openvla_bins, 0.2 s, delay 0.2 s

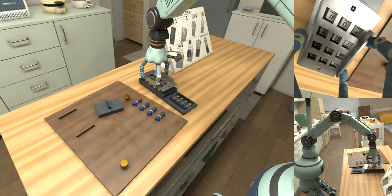R 36 -91 753, -4 78 63, -77 38 -52, 101, tips 0 -73 145, 41 27 147, -45 27 147. Base. Camera 467, 4 -77 -63

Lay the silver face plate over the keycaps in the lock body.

127 130 128 129 127 127 154 128 128 128 128 128 128 128 128 128 128 128 128
